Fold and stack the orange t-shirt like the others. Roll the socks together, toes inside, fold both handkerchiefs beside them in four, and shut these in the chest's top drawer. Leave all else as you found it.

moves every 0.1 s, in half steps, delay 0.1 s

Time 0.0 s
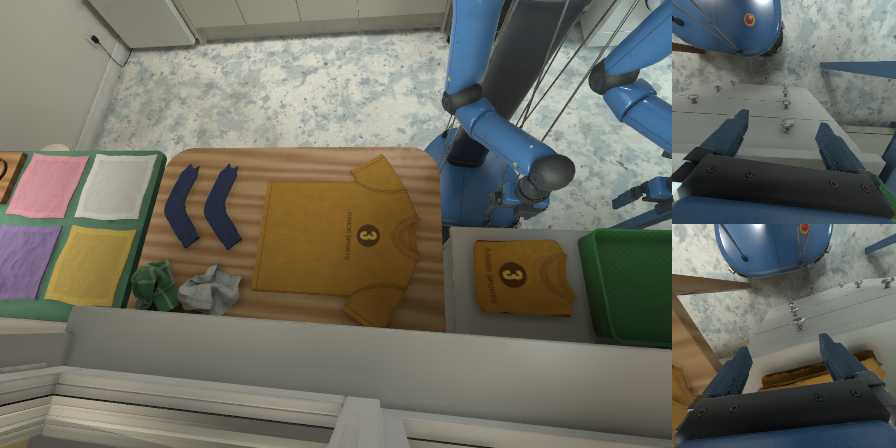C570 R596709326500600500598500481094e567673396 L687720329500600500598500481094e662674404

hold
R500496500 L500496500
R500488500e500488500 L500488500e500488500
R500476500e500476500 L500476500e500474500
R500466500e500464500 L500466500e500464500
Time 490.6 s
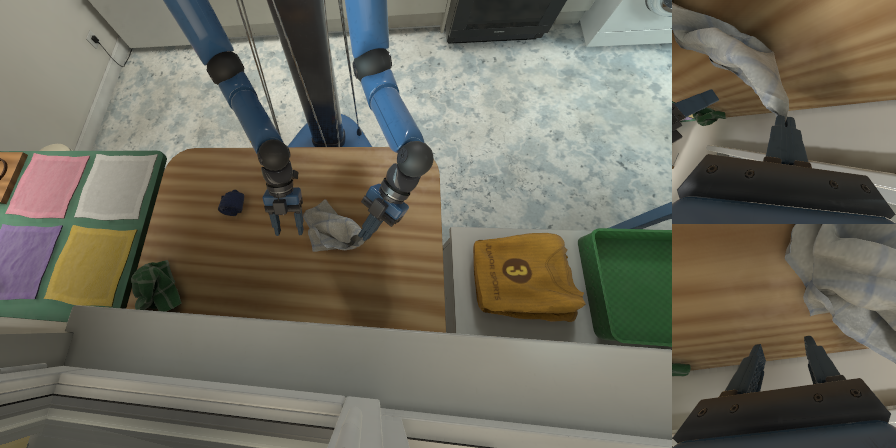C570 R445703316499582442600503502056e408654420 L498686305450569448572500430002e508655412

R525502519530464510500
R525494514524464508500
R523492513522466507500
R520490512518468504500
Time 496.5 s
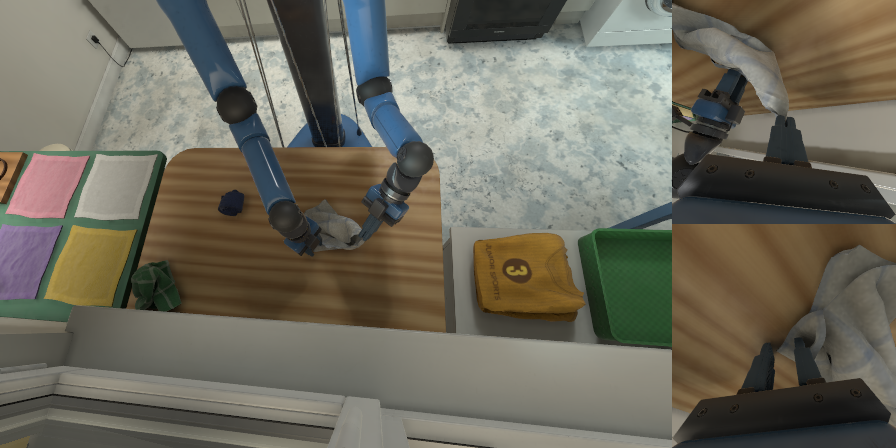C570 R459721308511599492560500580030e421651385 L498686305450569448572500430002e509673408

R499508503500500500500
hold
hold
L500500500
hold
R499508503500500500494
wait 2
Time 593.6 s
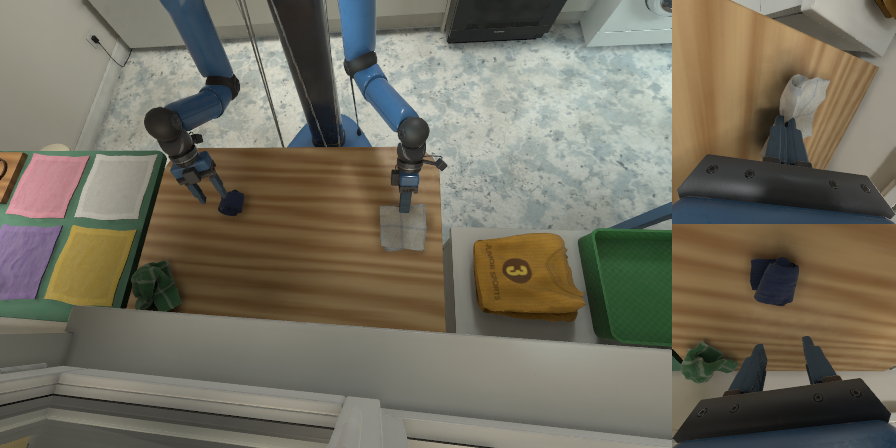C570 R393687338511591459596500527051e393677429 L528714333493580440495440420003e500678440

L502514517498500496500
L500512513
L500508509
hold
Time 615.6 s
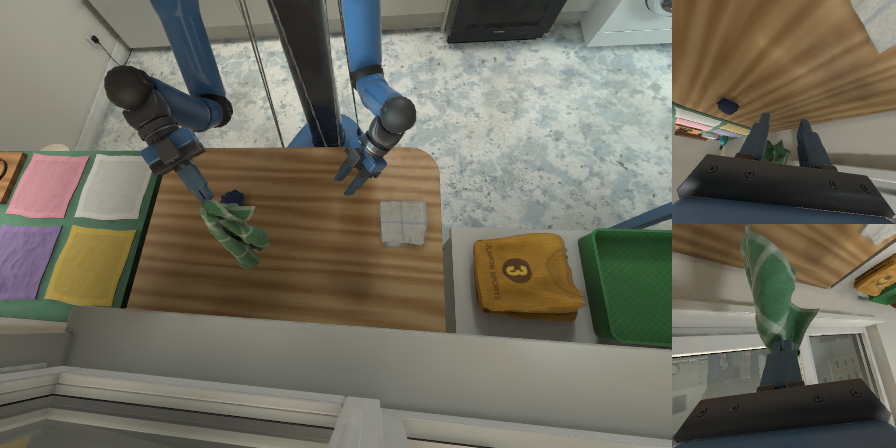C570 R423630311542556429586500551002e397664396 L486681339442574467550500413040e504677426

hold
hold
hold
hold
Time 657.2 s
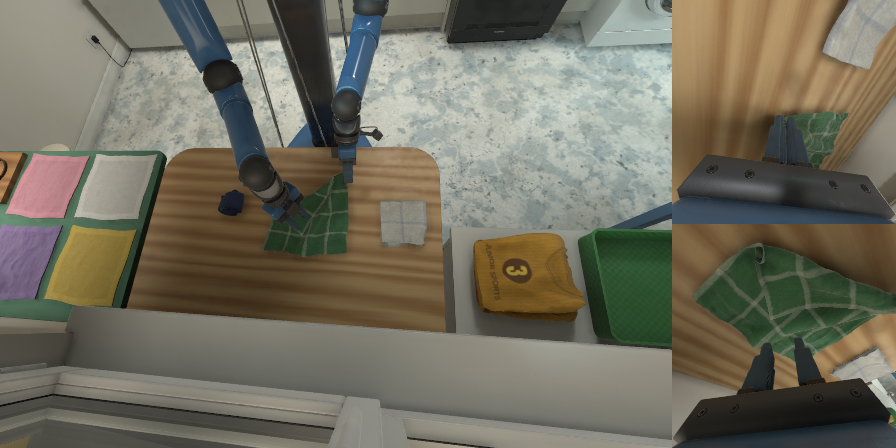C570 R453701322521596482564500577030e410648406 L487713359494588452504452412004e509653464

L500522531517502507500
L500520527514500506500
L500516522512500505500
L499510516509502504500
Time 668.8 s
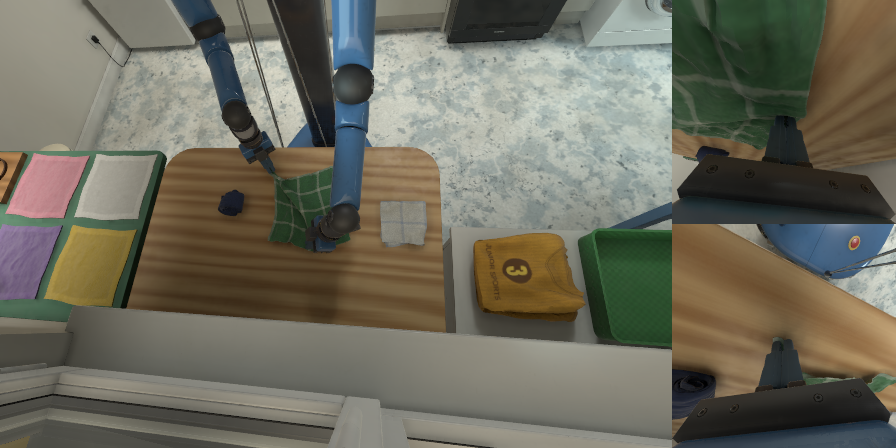C570 R421721378511597480587500549003e387655464 L456720310447585495510500400004e496644387

hold
R500498500 L503500501499500498500
R500492500501498502505 L504494503501500497505
R501484497500496500500 L506486504500500496500
R503480496500494500506 L509480504499500494506
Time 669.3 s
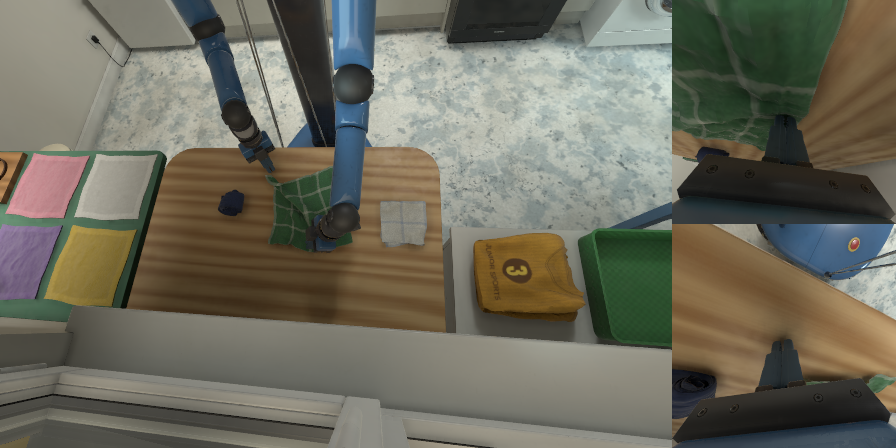C570 R420720378511597480587501550003e387655464 L456720310448585495510500400004e496645388

R504478494500492500500 L510476511501500493500
R505476488500490500510 L511474512503500492503
R508478480502484504500 L515480520501502488500
R511482474503474505504 L519486524502504486504
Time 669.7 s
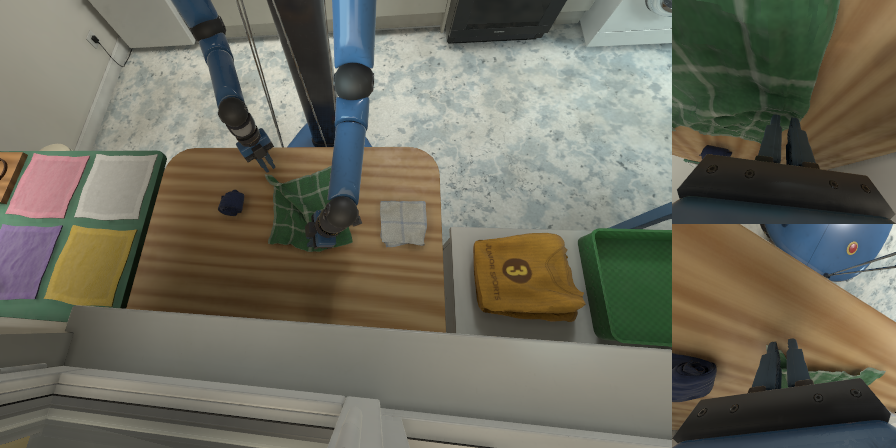C570 R421716376512597481583500555013e388656463 L458715312453588496510500400013e496647392

R513488469504470507500 L520490530501504484500
R513492464504468507503 L521492532501504484504
R514490461504468507500 L521494536501504484500
R514490461505468506504 L521494536501502484504
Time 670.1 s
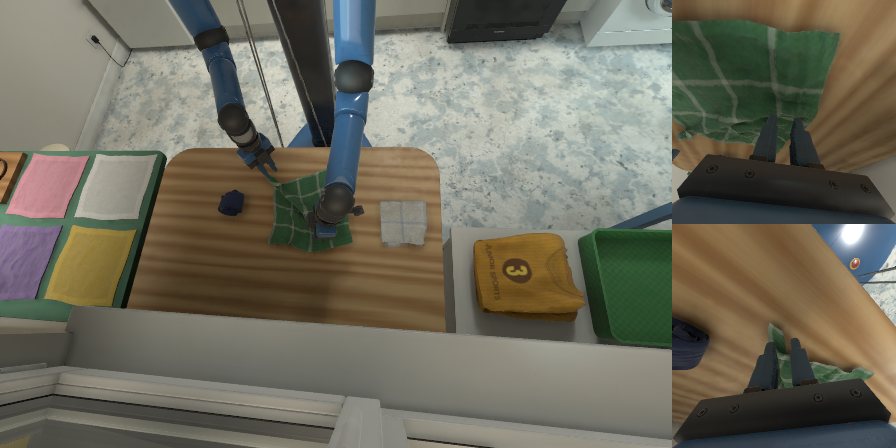C570 R424713369511598486570503572020e391657453 L463712318463593497507499400021e496650399

R514492461504468507500 L521494536501502484500
R514492461504468507504 L521494536502504483504
R514492461504468507500 L523492536502504483500
R514492461504468507504 L523492536501504484504
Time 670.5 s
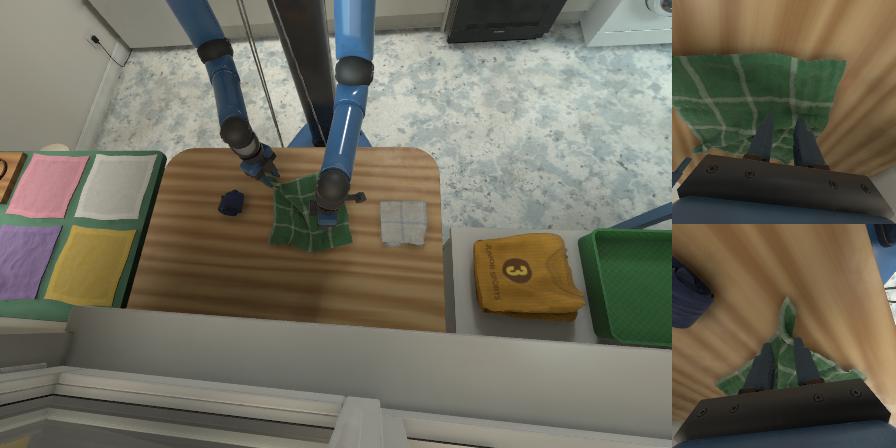C570 R427711361509599492550503587028e396658441 L468711326475597498505499400029e497653406

R514490461504468507500 L521494536502504486500
R512490462504468507504 L521492536502504486503
R512492462504468507500 L522492534501504484500
R513492464503468505500 L521494532501504484503
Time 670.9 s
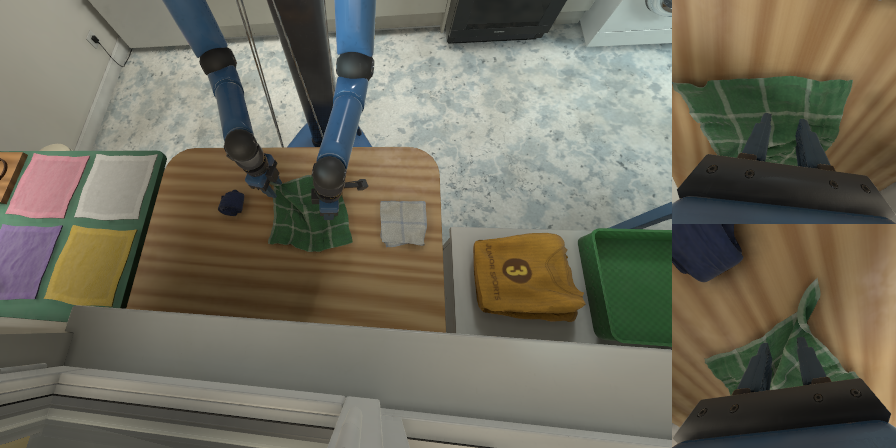C570 R430709352505600496527502596036e400657429 L473709334486599499502499400036e497655412

R510492468503472505500 L517494529502502486500
R509494473503478505503 L515494526503502487500
R507494478502484504500 L513496520502502490500
R505496484501490502500 L508498516
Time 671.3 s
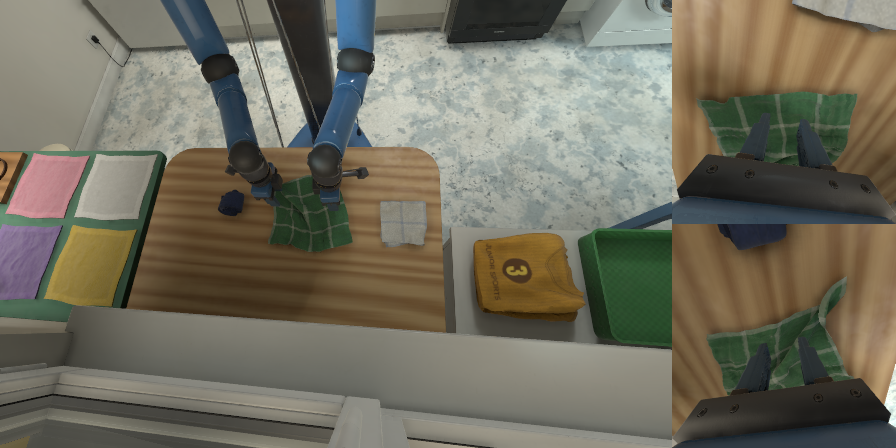C570 R432708345501600500506500600039e404654420 L477707340497600500500500400039e498656417

R503498492 L505498509501500497500
hold
R501500502500500500500
hold
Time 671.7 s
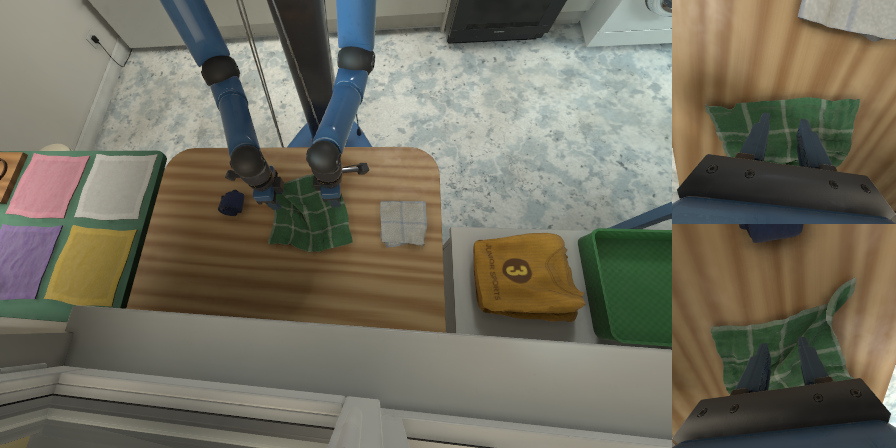C570 R433707343500600500501500600039e405653417 L478707342500600500499500400039e498656419

R498500501
R498502501500502500500 L500502500500498500500
R498504501500506500500 L498506501500494500500
R496510502500512500500 L498510501500490500500
R494516501500518500497 L498516501500484500497
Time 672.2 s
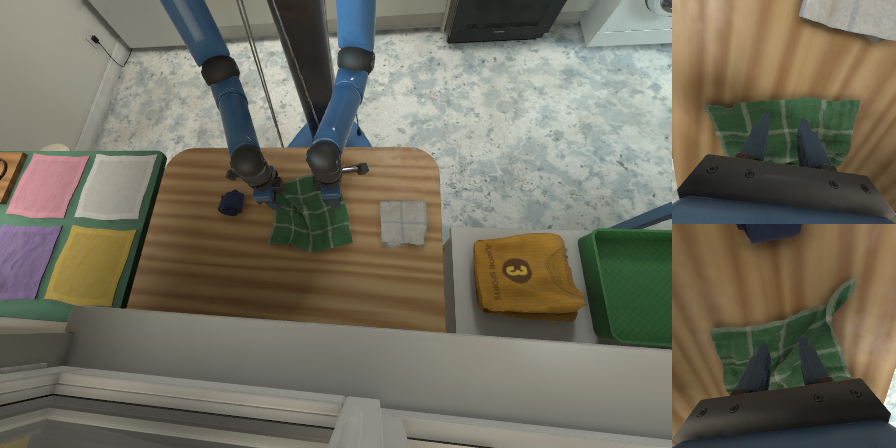C570 R432708343500600500503500600039e405653418 L478708342500600500501500400039e498656419

R494520501500524500500 L498520501500480500500
R492522502498528501500 L496522502498478501500
R492524502498528501500 L496524502498476501500
R492524502500528500500 L496524502500474500497
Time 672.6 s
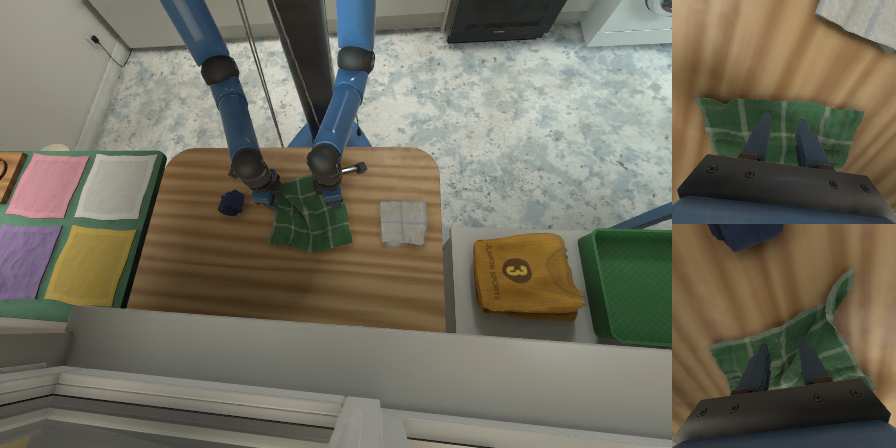C570 R431712343500600500520500598039e404654418 L477712342500600500516500401036e498656419

R492524502500526500496 L498524501500478500500
R494524501500520500500 L497524499500482500500
R496522500500512500500 L498522501
R498520501 L500520500
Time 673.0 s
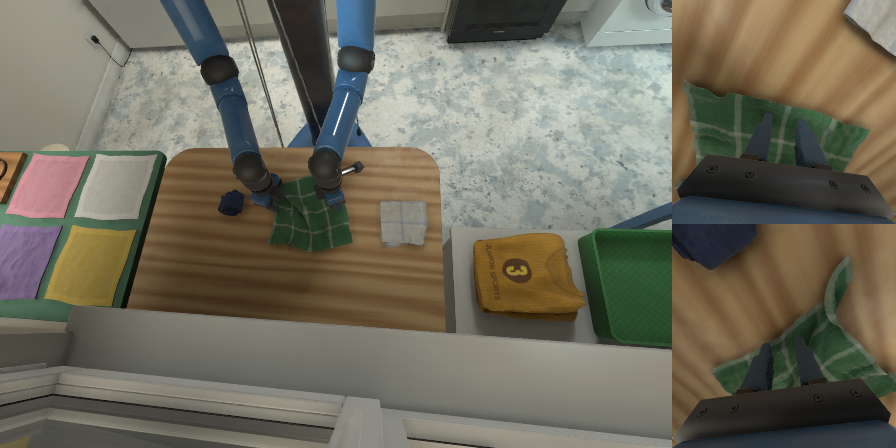C570 R429718344499600500538500592032e403654419 L477718342500600500532500405033e498656419

R500516500 L500518500500500500500
R501514502 L500514500
R500508500 L500508500
R500506500 L500504500
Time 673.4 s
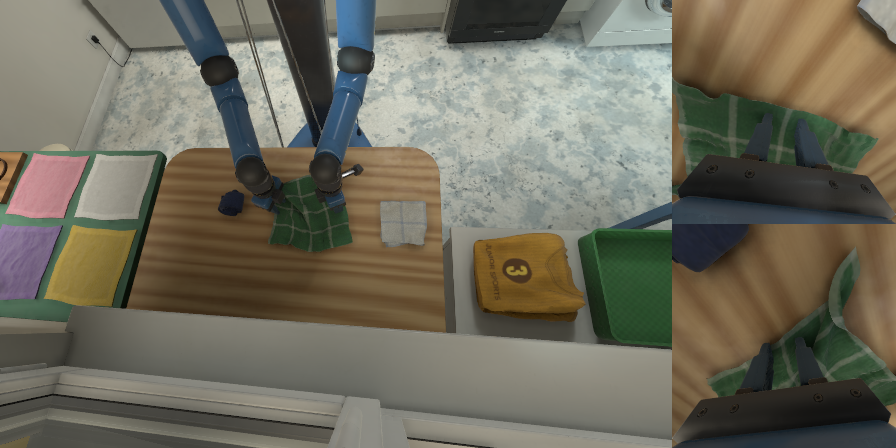C570 R429722344499600500540500592032e403654419 L477722342500600500533500406033e498656419

hold
L500502500
hold
hold
R500502500500500500494 L500502500500500500494
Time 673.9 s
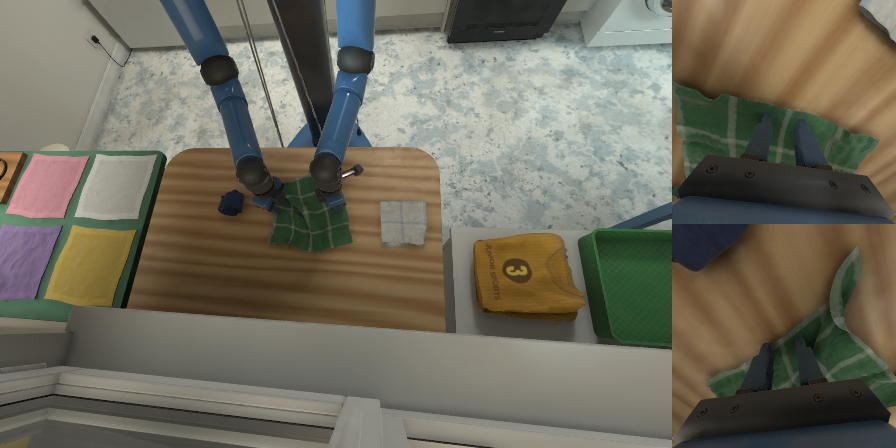C570 R429722344500600500540500592032e403654419 L477722342500600500533500406033e498656419

hold
L500502500500500500494
hold
L500502500500500500497
hold
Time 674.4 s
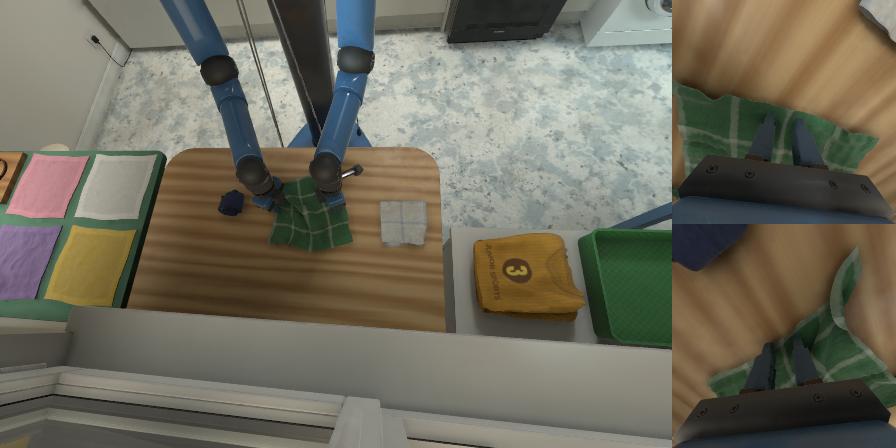C570 R429722344500600500540500592027e403654419 L477722342500600500533500406027e498656419

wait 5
L500502500500500500503
hold
hold
hold
hold
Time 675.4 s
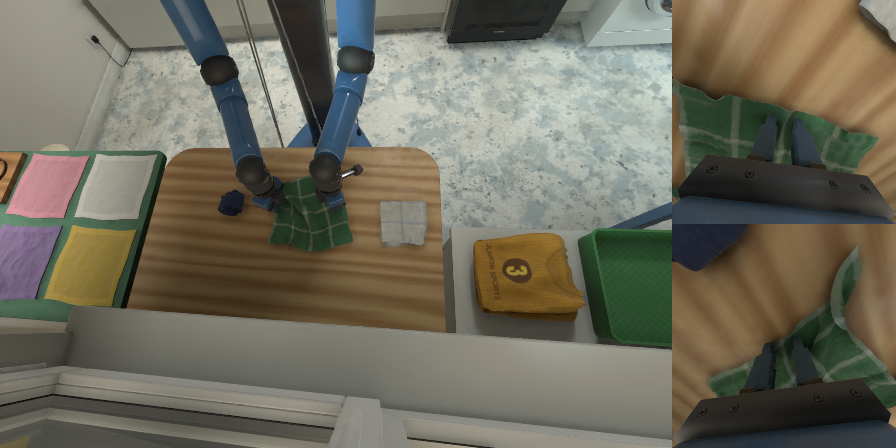C570 R429722344500600500540500592027e403654419 L477722342500600500533500406028e498656419

L500502500500500500497
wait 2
L500502500501500502509
hold
L500502500500500500500
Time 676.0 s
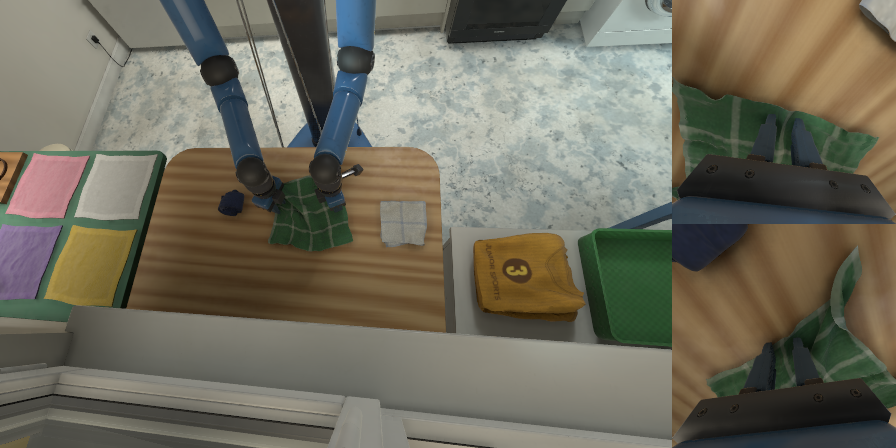C570 R429722344500600500540500592027e403654419 L477722342500600500533500406025e498656419

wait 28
R500502500500500500493 L500502500500500500494
hold
hold
R500502500500500500504
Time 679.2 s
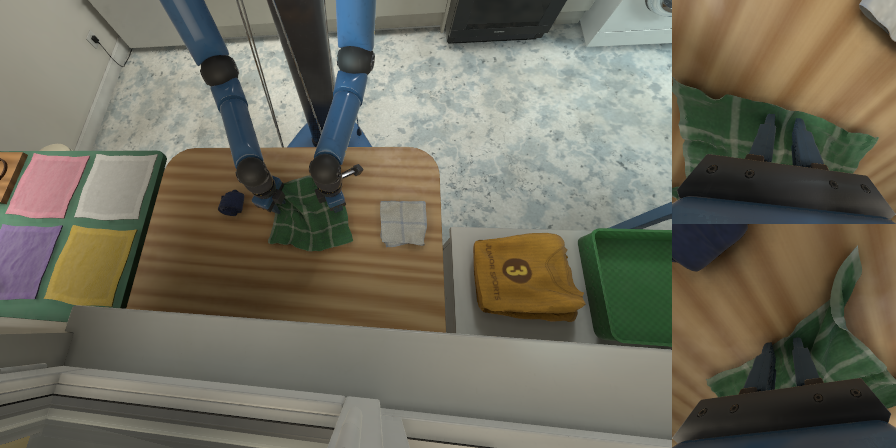C570 R429722344500600500540500592027e403654419 L477722342500600500533500406026e498656419

R500502500500500500507
hold
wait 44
R500502500500500500493 L500502500500500500493
hold
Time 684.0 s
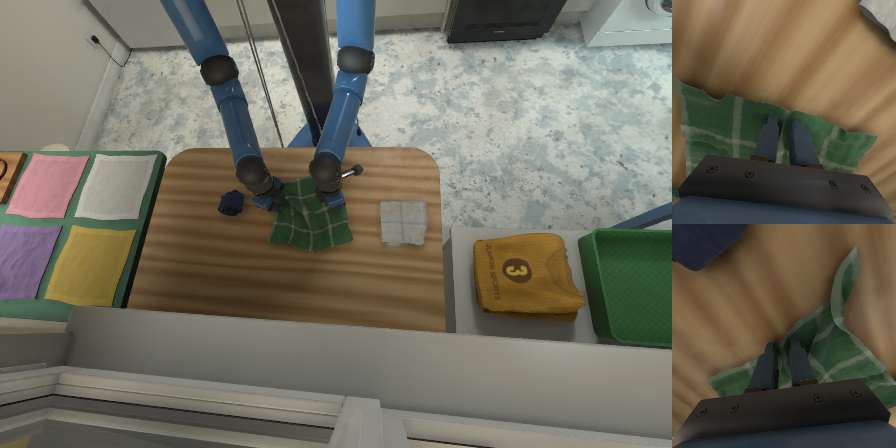C570 R429722344500600500540501592020e403654419 L477722342500600500533500406020e498656419

hold
hold
hold
hold
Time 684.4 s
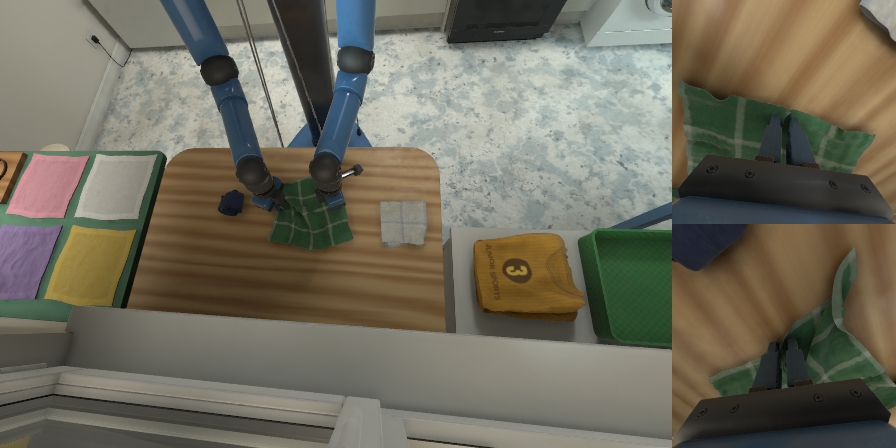C570 R429722343500600500540501592013e403654419 L477722342500600500533500406014e498656419

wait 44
R499502503500498500495 L502502499500500500495
hold
R500502500
hold
L500502500
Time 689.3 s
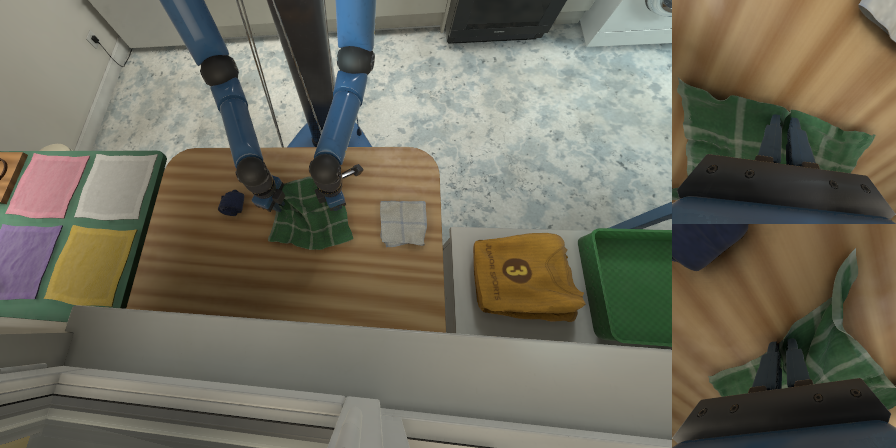C570 R429722344500600499539501592013e403654419 L477722342500600500533500406013e498656419

hold
R500502500500500500495 L500502500500500500495
hold
hold
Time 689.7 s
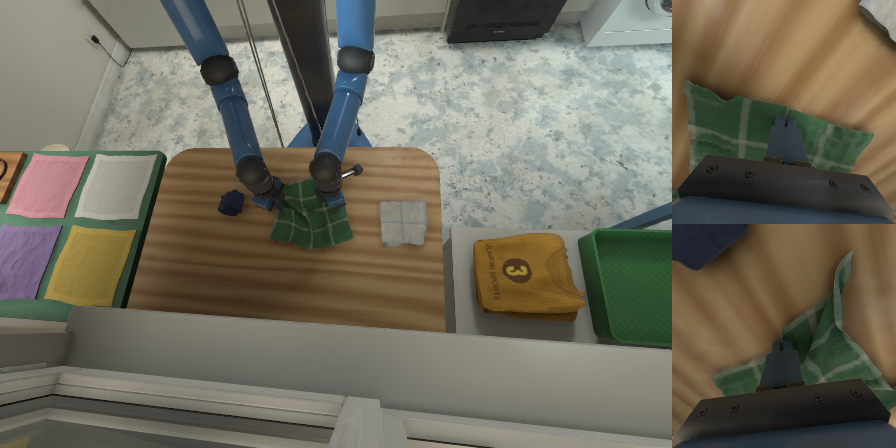C570 R429722344500600499539501592002e403654419 L477722342500600500533500406002e498656419

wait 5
R498498501 L502496499500502500500
R498492501500498500500 L504490498498504501500
R497484499497492499500 L505484497498508501500
R495476498495488498500 L507478496496512502500
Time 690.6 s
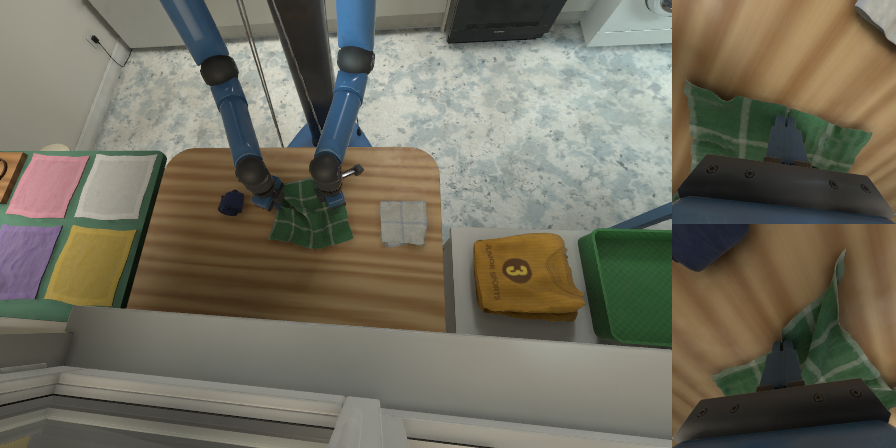C570 R429721344500600499539501592002e403654419 L477721342500600499532499405002e498656420

R493472499495486498500 L507472496494516501500
R495468498493484499500 L509470495494518501500
R495466496493484499500 L510466493494518501500
R494464492494484501500 L508462489494518501500
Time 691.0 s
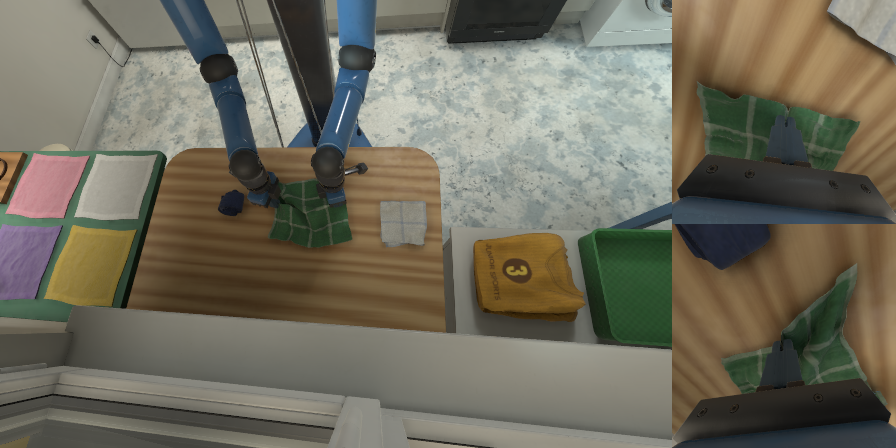C570 R428715343501600495529505596002e402655422 L479715341499600495521496402002e499657421

R495460487493486499500 L505462484492514502500
R495458482491490500500 L505460479492512502500
R494458480491494500500 L504456478492512502500
R495458478491494500500 L502456474489510501500
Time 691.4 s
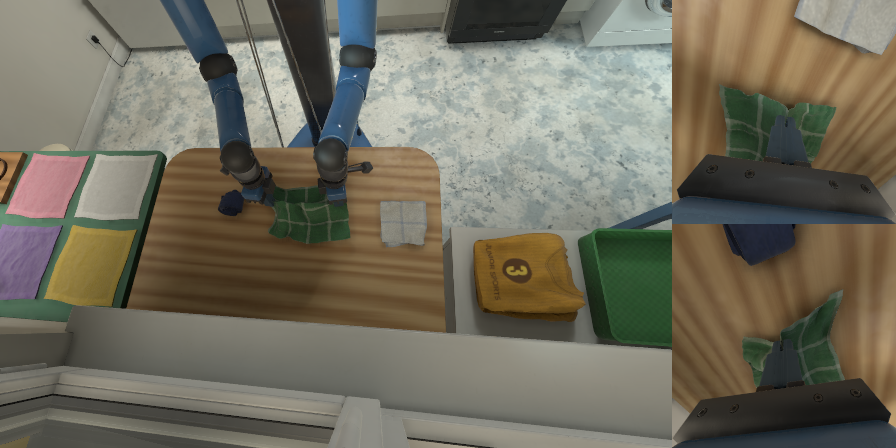C570 R427707341502599489519510598002e401655423 L480707338497599490510490401002e499657421

R497456477490494498500 L502458474489510501500
R498456479490494498500 L503458476492510502500
R496458479491492500500 L503458476492510502500
R496460479491492500500 L502458477491510500500
